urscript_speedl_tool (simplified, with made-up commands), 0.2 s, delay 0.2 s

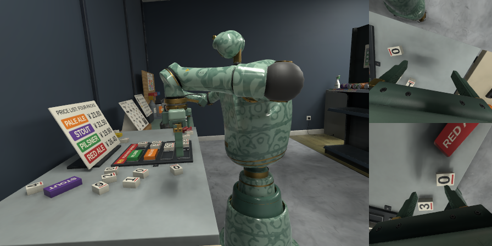R -23 273 1366, 0 100 1, 85 -1 53, 68. L -30 186 625, 0 100 1, 6 1 -100, 110. Base. Camera 1188, -1 18 98, 100 7 0

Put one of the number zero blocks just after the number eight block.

right: speedl(in_tool([0.000, 0.000, 0.000, 0.00, 0.00, 0.00]), a=5)
right: rq_move(98)
left: speedl(in_tool([0.000, 0.000, 0.000, 0.00, 0.00, 0.00]), a=5)
left: rq_move(0)
set_base([0.050, 0.038, -0.29])
